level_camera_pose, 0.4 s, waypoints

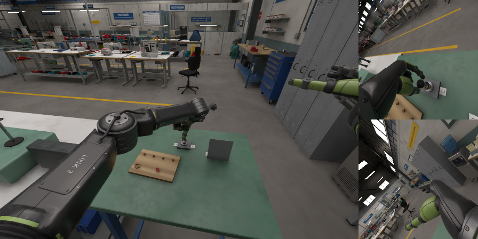R 291 90 306, -32 -2 95, 94 -11 32, 96, tips 15 -12 123, 21 106 124, 4 106 125, -13 107 122, -28 104 102. L 24 457 572, -2 100 -1, 54 0 -84, 5, tips -1 -33 125, 30 -60 126, 7 -45 69, -10 -41 62, -21 -40 56. Base. Camera 538, 0 54 84, 100 0 0
R573522326468498595594489532096t500500500i500500500m500500500r500500500l500500500 L506614393498600499554500416005t500500500i500500500m500500500r500500500l500500500 B500500500

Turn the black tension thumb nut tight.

L506614393498600499554500416015t516506499i485494499m500500499
